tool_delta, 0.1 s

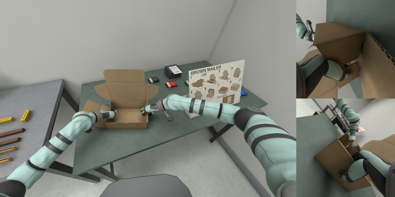R -4 550 367, -26 95 16, -96 -26 3, 18, tips 12 26 104, 17 56 105, 3 57 105. L -222 550 393, -12 58 81, -99 -8 -9, 0, tips 13 -32 104, 18 -41 105, 3 -41 104. Base. Head -5 42. Camera 592, 1 74 67, 100 -1 0

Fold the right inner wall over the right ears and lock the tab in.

R501500504512494499485t502523491i500485495m501489496 L500500501500499500501t505466480i497520489m501510493 B500500500
